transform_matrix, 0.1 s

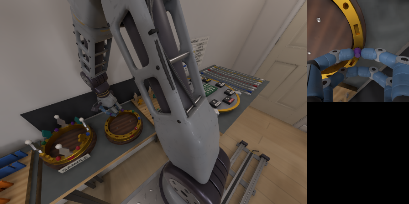R 783 72 38, 6 -9 -99, 84 54 1, 10, tips 18 -13 130, 18 13 131, -18 6 130, -18 -5 131. Camera 301 139 487, 60 -46 -65, -61 -79 0
matrix: -0.536 0.842 0.064 0.783 0.837 0.540 -0.086 0.072 -0.106 0.007 -0.994 0.038; gripper: 0.010; thumb: 0.018 -0.013 0.130; index: 0.018 0.013 0.131; middle: -0.018 0.006 0.130; ring: -0.018 -0.005 0.131

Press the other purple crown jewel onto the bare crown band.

matrix: -0.536 0.842 0.063 0.783 0.837 0.540 -0.086 0.072 -0.106 0.007 -0.994 0.035; gripper: 0.000; thumb: 0.018 -0.006 0.127; index: 0.018 0.002 0.125; middle: -0.018 -0.005 0.124; ring: -0.018 0.005 0.124
